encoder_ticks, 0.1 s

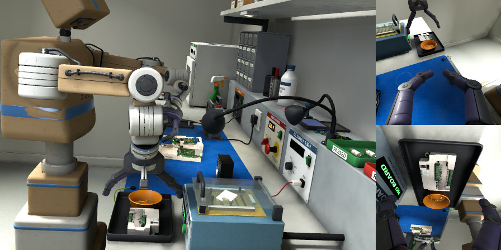R joints 125 76 -125 84 -85 32 -83, 324 -482 74, 1 41 -91, -100 0 -1, 126, tips 0 -90 136, 0 89 137. L joints 86 2 -87 72 -42 29 151, 360 -159 125, -29 -80 -53, -94 34 0, 18, tips 0 17 146, 0 -17 147. Torso joints 463. Camera 335 -1300 469, 10 96 -25, 99 -8 8
3475,2915,627,3004,1079,2409,1102,126,0,-90,136,0,89,137,3030,2065,1057,2866,1566,2374,3765,18,0,17,146,0,-17,147,463

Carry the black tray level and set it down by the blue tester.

3524,2903,572,2998,1079,2427,1098,126,0,-90,136,0,90,137,3031,2065,1056,2866,1566,2374,3765,19,0,17,146,0,-17,147,463
